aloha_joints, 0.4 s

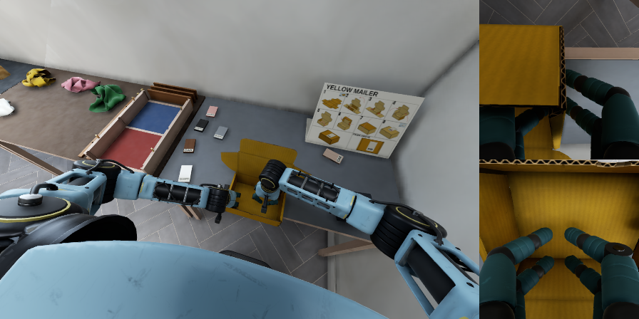R joints 49 16 -88 86 48 -78 -17, 391 -7 874, 4 0 -100, -2 100 0, 12, tips 19 -14 131, 19 14 131, -19 14 131, -19 -14 130. L joints 35 44 -92 110 11 -66 -3, 367 140 843, 41 0 -91, -1 100 0, 3, tips 19 8 127, 19 -11 127, -19 -11 128, -19 8 129. Torso joints 862. Base. Camera 121 21 1548, 52 15 -84, 28 -96 0
[0.614, 0.762, -1.598, 1.914, 0.192, -1.159, -0.050, 0.03, 0.019, 0.008, 0.127, 0.019, -0.011, 0.127, -0.019, -0.011, 0.128, -0.019, 0.008, 0.129, 0.847, 0.275, -1.528, 1.503, 0.833, -1.368, -0.302, 0.11, 0.019, -0.014, 0.131, 0.019, 0.014, 0.131, -0.019, 0.014, 0.131, -0.019, -0.014, 0.130, 0.862, 0.000, 0.000, 0.000]

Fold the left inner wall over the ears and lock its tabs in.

[0.614, 0.762, -1.598, 1.912, 0.192, -1.158, -0.050, 0.00, 0.019, -0.008, 0.117, 0.019, 0.010, 0.116, -0.019, 0.018, 0.109, -0.019, -0.026, 0.102, 0.907, 0.321, -1.543, 1.659, 0.849, -1.347, -0.500, 0.11, 0.019, -0.015, 0.131, 0.019, 0.014, 0.131, -0.019, 0.015, 0.131, -0.019, -0.014, 0.131, 0.862, 0.000, 0.000, 0.000]
